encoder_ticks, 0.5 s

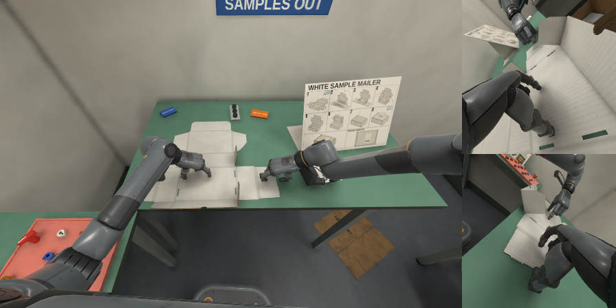R joints 79 56 -128 85 16 32 43, 538 -142 16, 6 15 -99, 2 99 15, 29, tips 18 16 108, 27 78 109, 6 44 75, -13 40 67. L joints 12 27 -17 100 56 -74 -54, 545 163 19, 10 1 -99, -26 96 -1, 56, tips 17 3 124, 28 -96 125, 6 -44 75, -13 -40 67. Torso joints 680. Base. Head 3 50. Camera 136 3 651, 64 3 -77, 5 -100 0
2947,2686,589,3018,2232,2414,2535,29,18,16,108,27,78,109,6,44,75,-13,40,67,2189,2352,1852,3184,2684,1208,1436,56,17,3,124,28,-96,125,6,-44,75,-13,-40,67,680,0,0,2048,2081,2616

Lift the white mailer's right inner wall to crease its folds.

2925,2651,603,2995,2231,2401,2545,29,17,15,107,27,78,109,6,44,75,-13,41,67,2193,2350,1845,3171,2676,1212,1435,53,17,1,124,28,-93,126,6,-44,75,-13,-40,67,679,0,0,2047,2080,2616
